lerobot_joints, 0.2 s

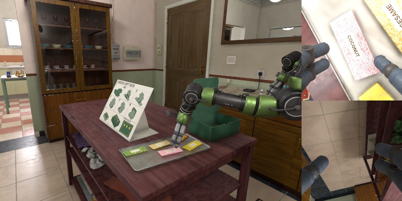R joints 0 -11 134 -30 -100 -96, 436 -251 200, 35 17 -92, -6 98 16, 60, tips 0 -39 145, 12 38 147, -12 38 146. L joints 37 6 91 19 -78 94, 465 526 53, -3 43 -90, 73 -61 -31, 58, tips 0 38 145, 12 -37 147, -12 -37 147. Torso joints 694. Base. Camera -120 1032 431, 82 -53 -24, -54 -84 1
{"right_j1.pos": 0.0, "right_j2.pos": -11.3, "right_j3.pos": 134.2, "right_j4.pos": -30.5, "right_j5.pos": -100.2, "right_j6.pos": -96.1, "right_grip.pos": 48, "right_thumb_x.pos": 0.0, "right_thumb_y.pos": -39.4, "right_thumb_z.pos": 145.4, "right_index_x.pos": 11.5, "right_index_y.pos": 38.2, "right_index_z.pos": 147.0, "right_middle_x.pos": -11.5, "right_middle_y.pos": 37.7, "right_middle_z.pos": 146.4, "left_j1.pos": 36.7, "left_j2.pos": 6.2, "left_j3.pos": 91.4, "left_j4.pos": 19.0, "left_j5.pos": -78.3, "left_j6.pos": 94.2, "left_grip.pos": 46, "left_thumb_x.pos": 0.0, "left_thumb_y.pos": 38.0, "left_thumb_z.pos": 145.4, "left_index_x.pos": 11.5, "left_index_y.pos": -36.8, "left_index_z.pos": 146.7, "left_middle_x.pos": -11.5, "left_middle_y.pos": -36.7, "left_middle_z.pos": 146.6, "t1.pos": 693.8, "forward.pos": 0.0, "left.pos": 0.0, "turn_left.pos": 0.0}

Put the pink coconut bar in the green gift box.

{"right_j1.pos": -0.1, "right_j2.pos": -11.3, "right_j3.pos": 134.2, "right_j4.pos": -30.5, "right_j5.pos": -100.2, "right_j6.pos": -96.1, "right_grip.pos": 48, "right_thumb_x.pos": 0.0, "right_thumb_y.pos": -39.2, "right_thumb_z.pos": 145.6, "right_index_x.pos": 11.5, "right_index_y.pos": 38.0, "right_index_z.pos": 147.0, "right_middle_x.pos": -11.5, "right_middle_y.pos": 37.9, "right_middle_z.pos": 147.0, "left_j1.pos": 38.7, "left_j2.pos": 7.3, "left_j3.pos": 90.0, "left_j4.pos": 22.7, "left_j5.pos": -76.5, "left_j6.pos": 102.2, "left_grip.pos": 46, "left_thumb_x.pos": 0.0, "left_thumb_y.pos": 38.2, "left_thumb_z.pos": 145.4, "left_index_x.pos": 11.5, "left_index_y.pos": -37.1, "left_index_z.pos": 146.8, "left_middle_x.pos": -11.5, "left_middle_y.pos": -37.1, "left_middle_z.pos": 146.7, "t1.pos": 693.8, "forward.pos": 0.0, "left.pos": 0.0, "turn_left.pos": 0.0}
